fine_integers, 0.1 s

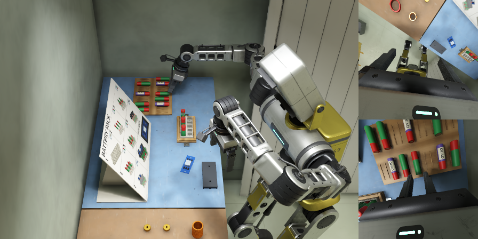R 270 -652 58, 32 -13 -94, -36 -93 0, 27. L 341 23 335, 0 0 -100, 0 -100 0, 110. Base. Camera 831 918 1484, -26 -67 -70, -93 36 0
26964,-65233,5816,29784,-5554,5320,2704,34088,2298,33464,31406,33,-2,11000,0,0,0

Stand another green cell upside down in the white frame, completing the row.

26961,-65240,4916,29859,-5299,5333,2704,34081,2297,33466,31407,31,0,11000,-1,3,0
